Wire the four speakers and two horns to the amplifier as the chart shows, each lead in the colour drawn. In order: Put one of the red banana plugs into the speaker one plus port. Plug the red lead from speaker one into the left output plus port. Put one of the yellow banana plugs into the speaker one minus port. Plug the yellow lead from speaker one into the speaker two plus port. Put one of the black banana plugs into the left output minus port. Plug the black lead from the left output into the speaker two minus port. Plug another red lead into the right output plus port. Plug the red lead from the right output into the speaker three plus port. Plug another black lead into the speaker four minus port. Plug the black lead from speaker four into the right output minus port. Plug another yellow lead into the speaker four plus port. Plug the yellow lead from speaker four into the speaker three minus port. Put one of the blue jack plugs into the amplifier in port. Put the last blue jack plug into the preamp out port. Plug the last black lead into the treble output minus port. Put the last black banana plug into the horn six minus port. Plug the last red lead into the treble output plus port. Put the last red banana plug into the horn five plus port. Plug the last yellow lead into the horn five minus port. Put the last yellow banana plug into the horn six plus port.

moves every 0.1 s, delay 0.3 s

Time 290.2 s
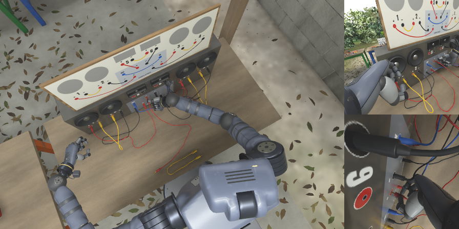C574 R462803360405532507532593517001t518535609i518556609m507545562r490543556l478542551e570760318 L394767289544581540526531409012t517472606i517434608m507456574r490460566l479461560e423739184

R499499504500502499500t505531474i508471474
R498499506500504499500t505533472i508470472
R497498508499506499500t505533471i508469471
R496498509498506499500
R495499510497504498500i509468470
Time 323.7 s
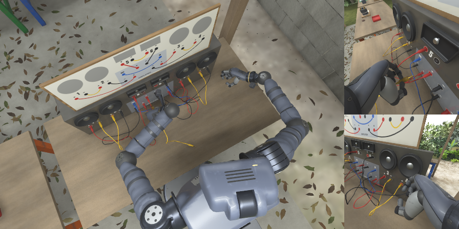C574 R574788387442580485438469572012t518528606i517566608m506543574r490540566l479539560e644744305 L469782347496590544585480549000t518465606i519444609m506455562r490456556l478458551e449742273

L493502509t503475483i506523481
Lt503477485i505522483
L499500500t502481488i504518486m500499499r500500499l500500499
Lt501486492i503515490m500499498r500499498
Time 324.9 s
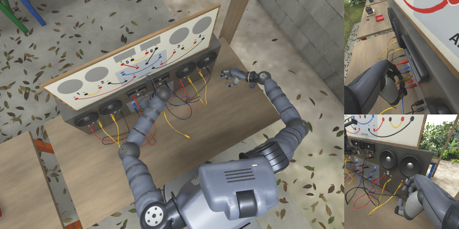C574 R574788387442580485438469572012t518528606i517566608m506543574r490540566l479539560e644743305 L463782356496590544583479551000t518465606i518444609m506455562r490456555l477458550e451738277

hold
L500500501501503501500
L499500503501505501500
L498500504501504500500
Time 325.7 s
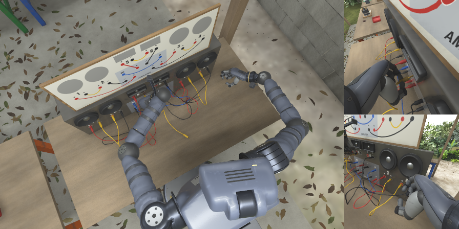C574 R574788387442580486438469572012t518528606i517566608m506543574r490540566l479539560e644743305 L462782357497589545586479547000t518465606i518444609m506455562r490456555l477458550e450738277

L497497503502499502500
L497497502
L498498502t502486492i503514490m500500501r500500501
L499499502501500500500t502483490i504517488
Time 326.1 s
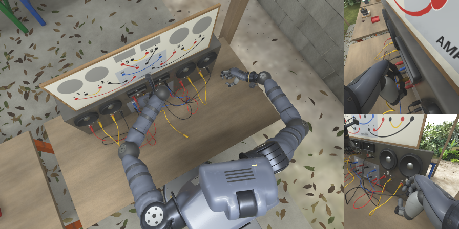C574 R574788387442580485438469572012t518528606i517566608m506543574r490540566l479539560e644743305 L461782359497589546586479546000t518465606i518444609m506455562r490456555l477458550e451737278

Lt503481488i505519486
Lt503479486i505521483
Lt504476484i506523481
Lt504475482i506524479
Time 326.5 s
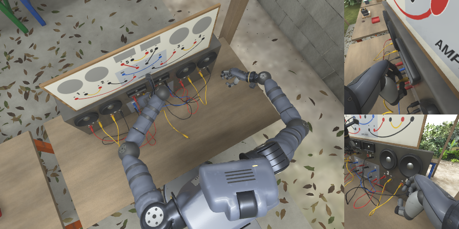C574 R574788387442580486438469572012t518528606i517566608m506543574r490540566l479539560e644743305 L461781360496588547586479547000t517465606i518444609m506455562r490456556l477458551e451737278

L498498502501499500500t505471478i507527475
L497497503501497501500t505471477i507527474
L497497505502496501500
L496497508502495501500i508528473
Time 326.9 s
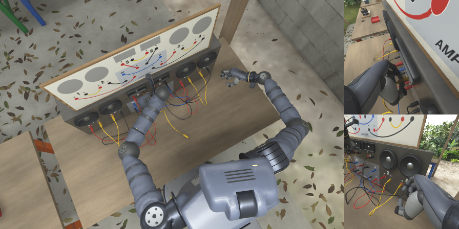C574 R574788387442580486438469572012t518528606i517566608m506543574r490540566l479539560e644743305 L461781360496588547586479547000t517464606i518444609m506455562r490456556l477458551e451737278

L495498508501495501500
L494497509501495501500
L493497510
L492497510501498500500
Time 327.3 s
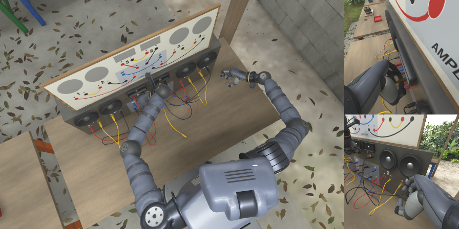C574 R575788386442580486438469572012t518528606i517566608m506543574r490540566l479539560e644743305 L460781362491587548583480553000t516463606i518443609m506455562r490456556l477458551e454736280

L493498510
hold
hold
hold
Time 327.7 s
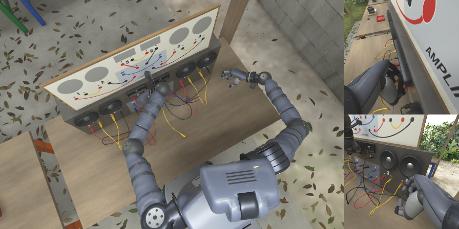C574 R575787386442580486438469572012t518528606i517566608m506543574r490540566l479539560e644743305 L459781363490587548581479555000t515462605i518441609m506455562r490456556l477458551e456735281

hold
L496498503500501500500t507477483i507527478
L498498501500503500500t503489494i503513493
L499499499500503500500t500501500i500499500
L500498498t499502500i499498500
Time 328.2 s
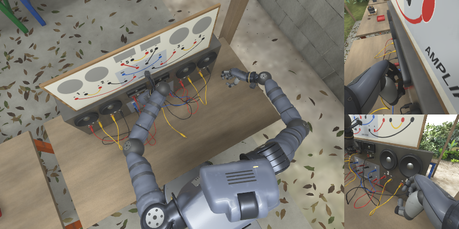C574 R575787386442580486438469572012t518528606i517566608m506543574r490540566l479539560e644743305 L459781363490587548581479555000t515462605i518441609m506455562r490456556l477458551e455736281

L501499498500501500500t500503499i497497499
L502499497500501500500t500504500i499496500
L502496493500501500500t501508501i499493499m500501504r500502503l500501501e493499497
L500491487500502500500i499495499m500501506r500501503l501502503e486498494
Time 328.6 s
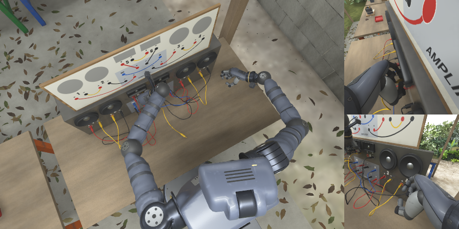C574 R574788387442580485438469572012t518528606i517566608m506543574r490540566l479539560e644743305 L459780363491587548583479552001t515464605i519440609m506455562r490456556l477458551e454736280

L494486477500507502500t502504501i499498499m500500506r500501505l501502506
L485485468501512505500m500500506r500501503l502503505
L473489465504518508500m500500506r500503504l501501505
L464494467507522510500t501500500r500501504l501501503
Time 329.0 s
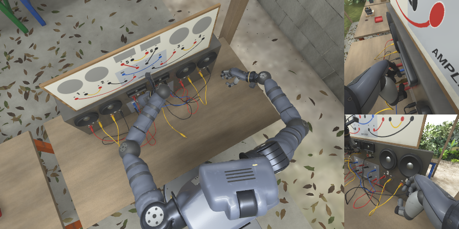C574 R575788387442580485438469572012t518528606i517566608m506543574r490540566l479539560e644743305 L459777357493587549586480547012t516472606i518434608m506456568r490458559l478460554e447736276

L458499470510523511500m500500502r500501504e448493440
L456502472513522510500m500500501r500500502l500500501e452489433
L455505474513520508500r500500502e460487430
L456505475513519507500e469485430
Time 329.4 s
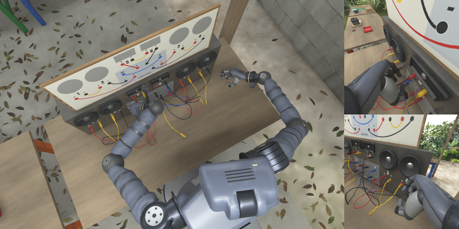C574 R574788387442580485438469572012t518528606i517566608m506543574r490540566l479539560e644743305 L448773345496582557597489523011t517472606i517434608m506456573r490460564l479461559e426736255

L457505475512519506500e476481433
L459507474511519505500
L461507474509519504500
L463508473506520504500
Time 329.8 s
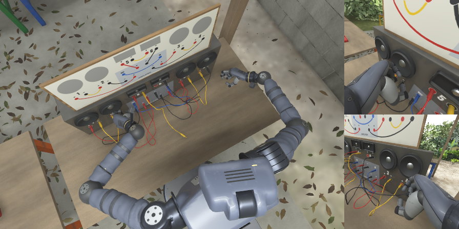C574 R574788387442580485438469572012t518528606i517566608m506543574r490540566l479539560e644743305 L427775333508569572599501488011t517472606i517434608m506456574r490460566l479461559e412729226

L465508470504521505500
L467509467501521506500
L472509464498522508500
L477509464496522510500e507496469
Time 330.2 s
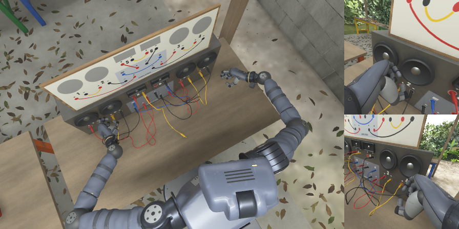C574 R574788387442580486438469572012t518528606i517566608m506543574r490540566l479539560e644743305 L411778321526563574591510460011t517472606i517434608m506456574r490460566l479461559e409721203

L483509467495520510500
L487508470495519511500
L489507472496520512500e508507483
L490507472497521513500e507506487
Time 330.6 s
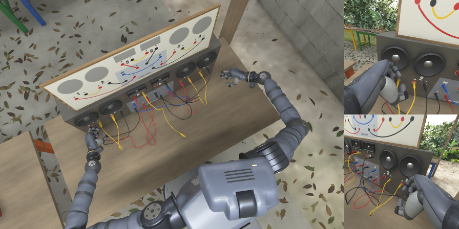C574 R574788387442580486438469572012t518528606i517566608m506543574r490540566l479539560e644743305 L401783306538571560572519433011t517472606i517434608m506456574r490460566l479461559e411718190

L489505476501522512500e507511492
L489506479502522509500e506516499
L491504486503516505500
L493503492502510502500
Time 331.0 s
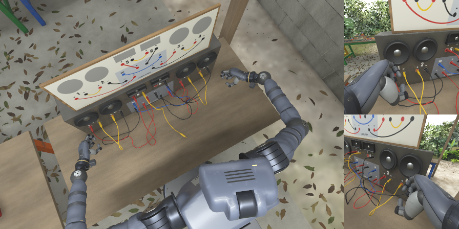C574 R574788387442580485438469572012t518528606i517566608m506543574r490540566l479539560e644743305 L397786294539580546548525416011t517472606i517434608m506456574r490460566l479461559e415722184

L497502497
hold
L501500500
hold
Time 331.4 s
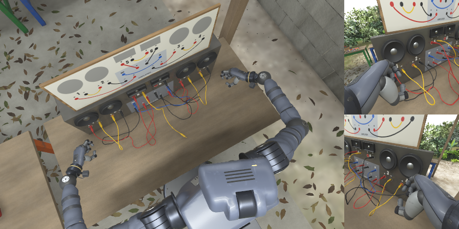C574 R574788387442580486438469572012t518528606i517566608m506543574r490540566l479539560e644743305 L394787289543581540527531409011t517472606i517434608m506456574r490460566l479461559e416727186

hold
R497502497500499499500
R488507491499496499500
R477512483498491499500
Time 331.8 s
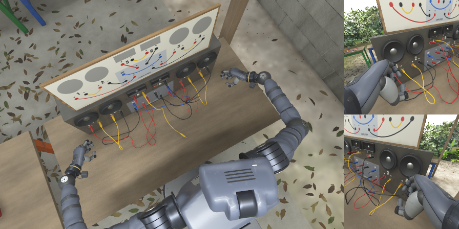C574 R574788387442580486438469572012t518528606i517566608m506543574r490540566l479539560e644743305 L394787289543581540527531409011t517472606i517434608m506456574r490460566l479461559e416727186

R464517474497485499500
R453521464497480499500e480513510
R444522455498476499500e476515512
R439521447499471498500e470516514
